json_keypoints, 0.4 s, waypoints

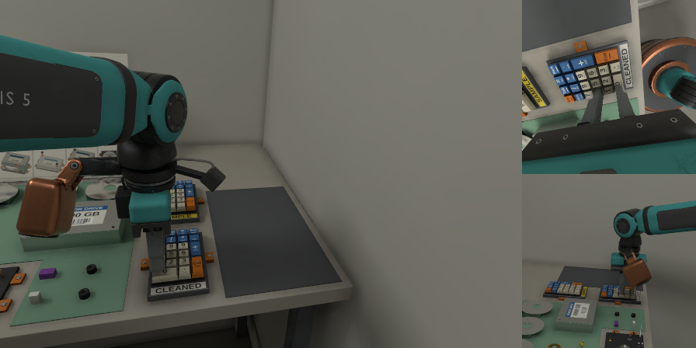R 484 145 42, -2 -2 -100, -63 -77 3, 25. Camera 255 -191 379, 74 51 -45, 60 -80 7
{"arm": {"points": [486.5, 147.6, 161.7, 498.1, 162.1, 41.1, 469.8, 127.6, 42.5]}}

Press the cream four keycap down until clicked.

{"arm": {"points": [485.5, 146.9, 145.5, 496.5, 160.6, 24.7, 468.3, 126.2, 26.4]}}
